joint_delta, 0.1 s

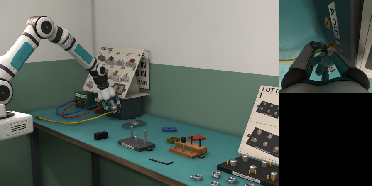R joints 6 36 94 -5 27 83, 727 -75 55, 38 -8 -92, 7 -99 12, 3, tips 0 -5 141, -22 7 85, -7 1 131, -10 13 144, 14 6 110. Torso joints 586. Base. Camera -869 -1454 531, 79 59 -18, 60 -80 -1

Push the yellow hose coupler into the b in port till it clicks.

R502505490498497501497t500522480i502500508m503498500r511485489l506501487 B500500500
